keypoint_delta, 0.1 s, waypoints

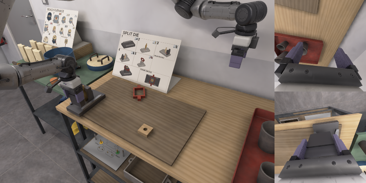R -333 517 723, 1 100 0, -84 1 54, 70. L 380 348 684, 0 100 0, 57 0 82, 94. Base. Camera 633, -4 57 82, 100 6 0

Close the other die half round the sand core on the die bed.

R474514501488501506509500494 L500500500 B500500500
